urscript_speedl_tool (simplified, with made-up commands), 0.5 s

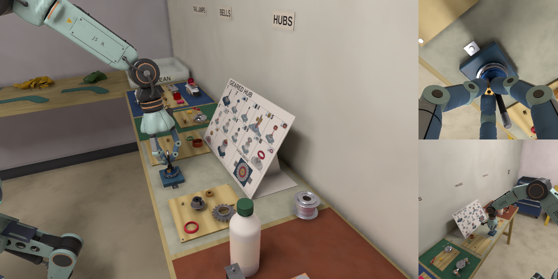R -152 427 667, 12 98 -14, 69 -19 -69, 6, tips 0 -10 146, 10 6 146, -10 6 146. Base. Camera 490, -3 48 87, 100 6 0

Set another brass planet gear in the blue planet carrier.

speedl(in_tool([0.000, 0.000, 0.019, 0.00, 0.00, 0.01]), a=5)
rq_move(255)
set_thumb([0.000, 0.000, 0.000])
set_index([0.000, 0.000, 0.000])
set_middle([0.000, -0.002, 0.001])
set_base([0.000, 0.000, 0.000])
